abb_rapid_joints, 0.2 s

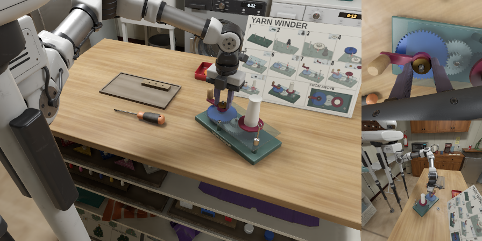R joints -12 105 108 95 76 72 -68, 694 -288 907, 0 1 -100, -17 -99 -1, 32. Torso joints 670. Base. Camera -60 -451 1470, 71 29 -64, 37 -93 -1
MoveAbsJ [-12.1,105.2,107.6,95.0,75.9,72.0,-68.4], vmax, fine, tool0;
g_MoveTo 31.8;
Set_torso [670.3];
Set_base [0.0,0.0,0.0];

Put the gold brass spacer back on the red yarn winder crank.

g_MoveTo 43.0;
Set_base [0.0,-0.1,0.0];
